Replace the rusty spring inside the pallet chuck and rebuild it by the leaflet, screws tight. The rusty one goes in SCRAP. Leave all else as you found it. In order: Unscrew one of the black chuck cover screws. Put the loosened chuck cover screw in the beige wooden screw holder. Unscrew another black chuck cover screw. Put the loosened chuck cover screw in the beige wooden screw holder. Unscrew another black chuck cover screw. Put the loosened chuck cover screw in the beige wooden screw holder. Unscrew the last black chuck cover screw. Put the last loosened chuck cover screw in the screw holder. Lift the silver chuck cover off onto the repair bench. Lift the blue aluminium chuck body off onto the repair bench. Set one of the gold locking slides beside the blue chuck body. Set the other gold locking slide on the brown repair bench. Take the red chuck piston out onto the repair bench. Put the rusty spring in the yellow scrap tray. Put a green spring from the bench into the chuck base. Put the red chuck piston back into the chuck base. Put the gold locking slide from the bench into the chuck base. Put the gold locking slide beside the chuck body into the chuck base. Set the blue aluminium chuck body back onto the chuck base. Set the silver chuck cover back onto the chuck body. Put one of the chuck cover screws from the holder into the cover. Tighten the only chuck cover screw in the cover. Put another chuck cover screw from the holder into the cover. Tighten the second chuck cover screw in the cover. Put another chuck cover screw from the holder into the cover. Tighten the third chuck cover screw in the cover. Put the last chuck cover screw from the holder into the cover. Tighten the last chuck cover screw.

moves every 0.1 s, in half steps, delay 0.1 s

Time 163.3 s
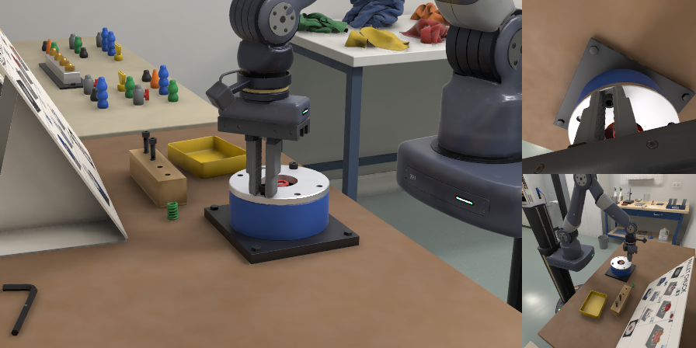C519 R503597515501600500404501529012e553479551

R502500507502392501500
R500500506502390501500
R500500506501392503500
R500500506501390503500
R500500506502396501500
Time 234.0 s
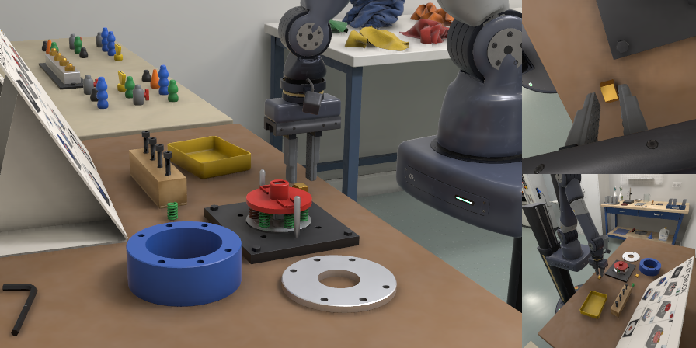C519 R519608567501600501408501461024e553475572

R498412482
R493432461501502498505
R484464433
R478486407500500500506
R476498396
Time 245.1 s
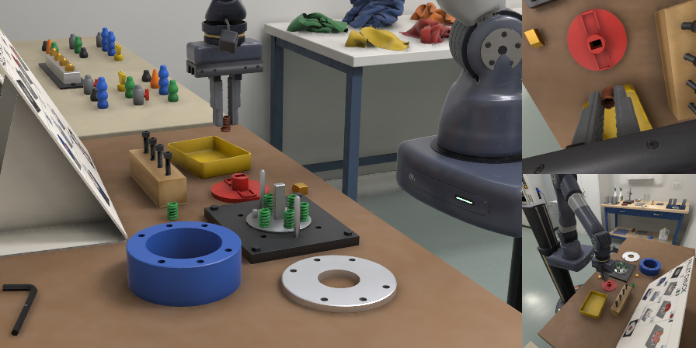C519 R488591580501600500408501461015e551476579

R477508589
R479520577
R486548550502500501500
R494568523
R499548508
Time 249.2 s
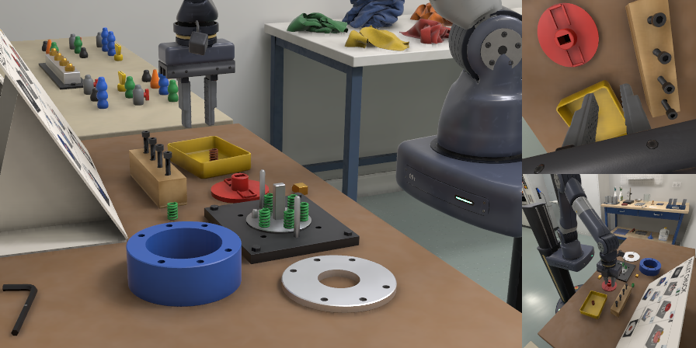C519 R478591577501600501408502461028e543480577

R484500397
R483500398
R487510411
R490524422497500501500
R492552450
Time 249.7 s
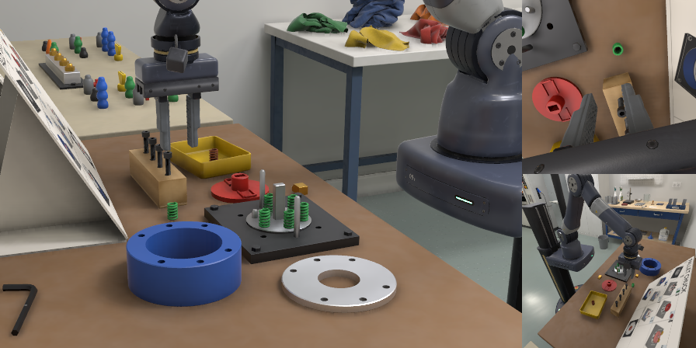C519 R472591549501600502408502461031e538484564

R497572480
R500552494
R502516501
hold
hold
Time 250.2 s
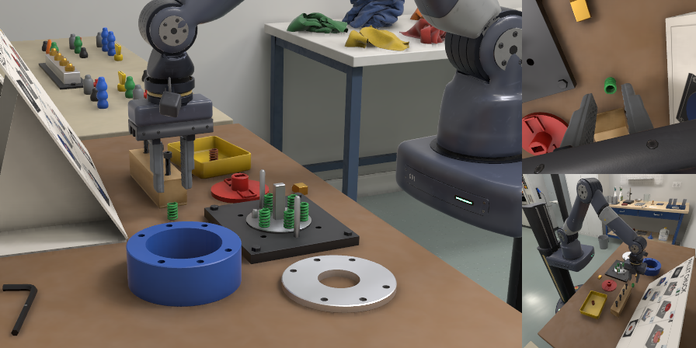C519 R471604539501600501408501461031e532491559

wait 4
R501498503
hold
hold
hold
R499518502
R497536501
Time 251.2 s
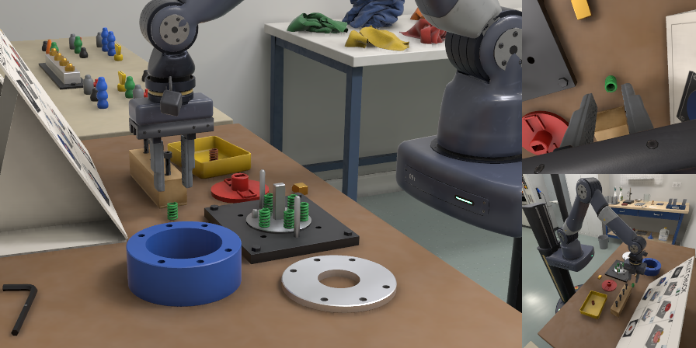C519 R471604540501600501408501461031e532491559

R497534501
R499522502
R501516503
R502514501
R502508501
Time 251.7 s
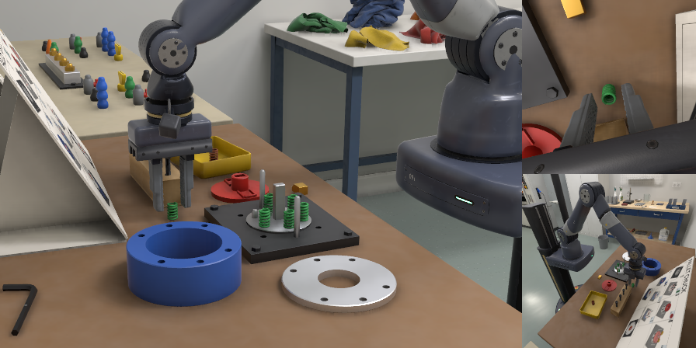C519 R470612540501600501408501461031e528494558

R502502501
hold
R502498501500500500469
hold
hold
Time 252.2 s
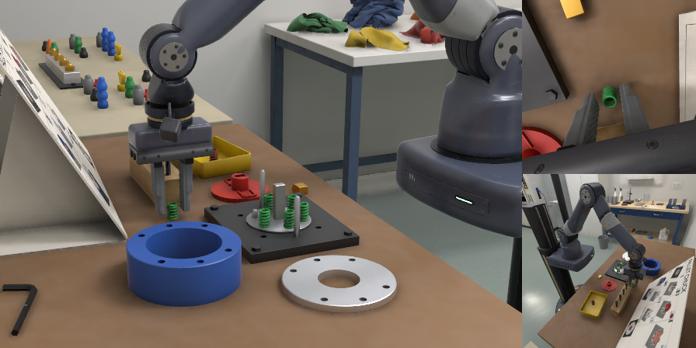C519 R470613540501600501408501461022e528495558

hold
hold
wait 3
R501488503
R501472503
R502442501
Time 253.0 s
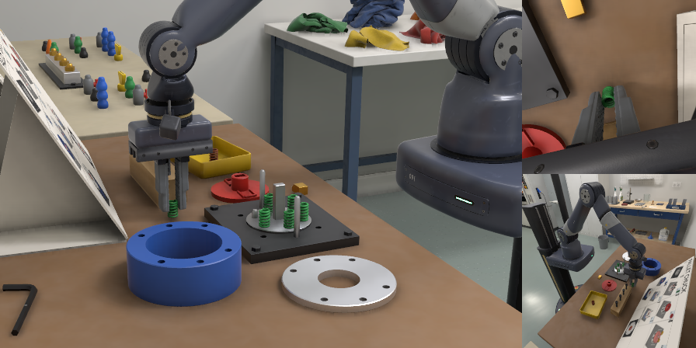C519 R470611540501600501408501461015e528495558

R503418499
R513416498
R527432495
R552456487
R571480479
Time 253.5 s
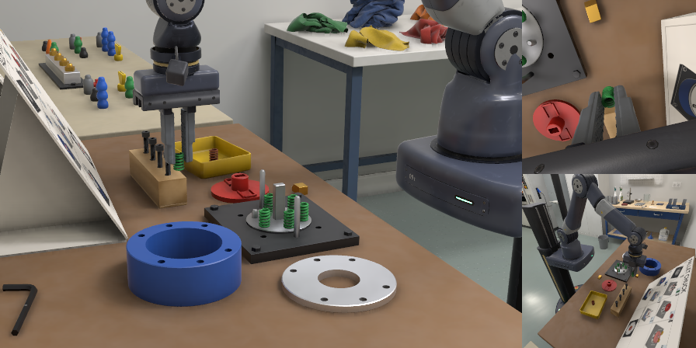C519 R474592539501600501408501461015e538485561

R585494475
R587498476
R587504476
R576508478
R543506488
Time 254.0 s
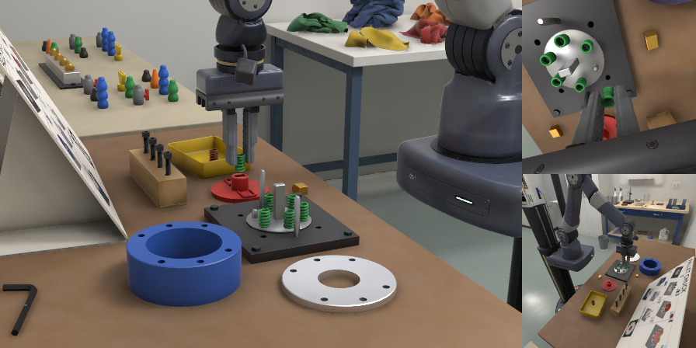C519 R497592531500600501408501461015e552477559

hold
R501500503
hold
R501504503
R500522500
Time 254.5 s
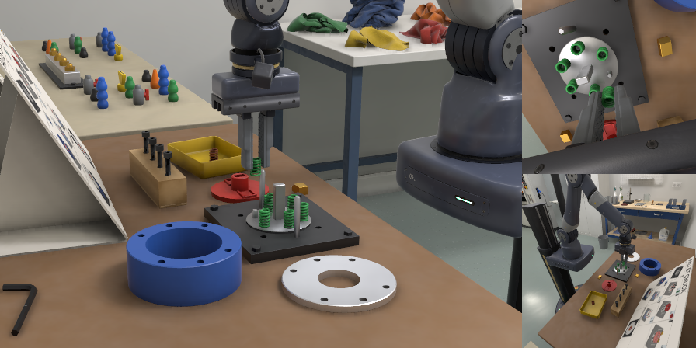C519 R501592530501600501408501461015e555476559

R500544500
R500554500
R502552501
R502538501
R502524501
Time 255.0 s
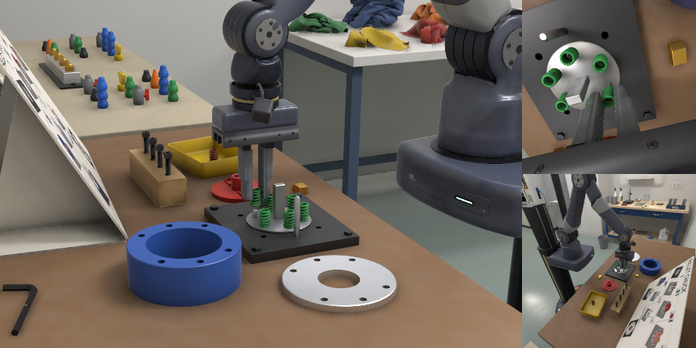C519 R501605530501600501408502461015e548480556

R501516503
R501514503
R502508501
R502502501
hold
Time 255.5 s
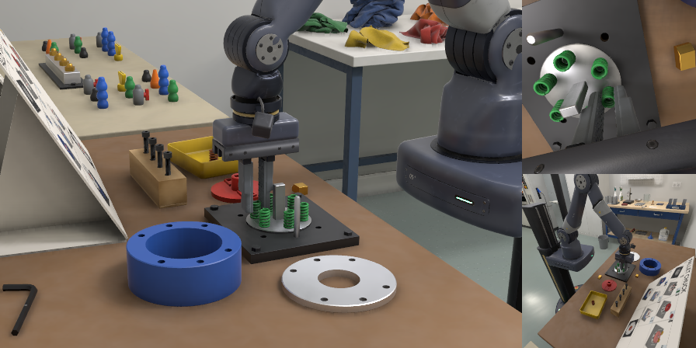C519 R501608530501600501408501461015e546482554

hold
R502502501500500500510
R502502501500500500506
hold
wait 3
R499454502
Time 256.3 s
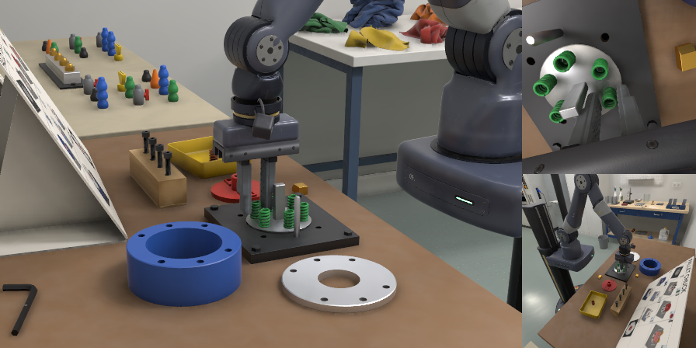C519 R501609530501600501408501461021e545482554

R499414504500500500503
R498422525
R491452548500500500504
R486478569
R484494586500500500504
